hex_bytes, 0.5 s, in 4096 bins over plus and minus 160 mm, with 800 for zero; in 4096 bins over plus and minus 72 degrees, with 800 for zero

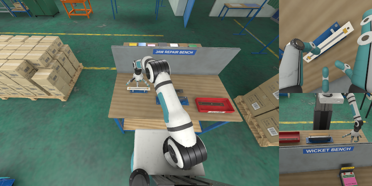R -13 825 682, 0 100 0, 9 0 100, 51, tips 0 -33 135, 113 -37 129, 20 27 134, -20 27 134, -112 -37 129. Base. Camera 943, 0 83 56, 100 0 0

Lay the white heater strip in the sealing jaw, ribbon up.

7F281C8F78018067E3ACC800800800800800800800800800800800800800800800800800800
